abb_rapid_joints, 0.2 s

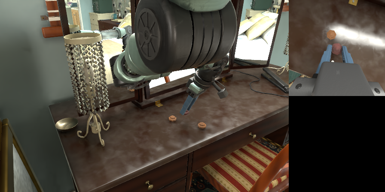R joints 48 63 92 95 -41 -100 -113, 78 -463 810, 35 -18 -92, -47 -88 0, 26. Torso joints 564. Camera 31 278 1230, 25 -86 -44, -96 -26 -2
MoveAbsJ [47.7,62.8,92.3,95.0,-41.5,-100.0,-113.4], vmax, fine, tool0;
g_MoveTo 25.8;
Set_torso [563.7];

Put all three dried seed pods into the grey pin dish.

MoveAbsJ [43.4,63.9,95.0,99.6,-42.0,-98.6,-111.9], vmax, fine, tool0;
g_MoveTo 20.3;
